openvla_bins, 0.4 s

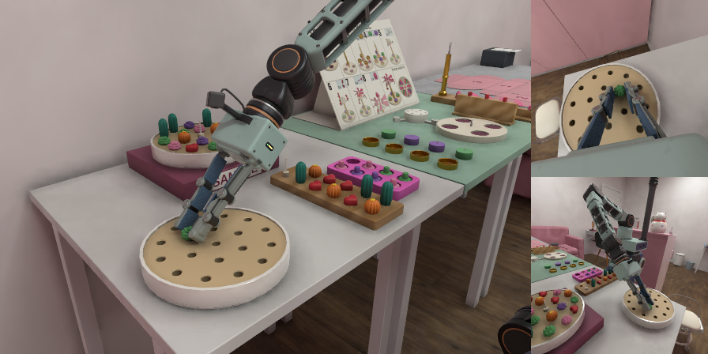R -106 68 633, -52 84 -15, -67 -30 68, 25. Camera 377, -2 -91 -41

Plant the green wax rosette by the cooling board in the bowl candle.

128 128 128 128 128 128 75
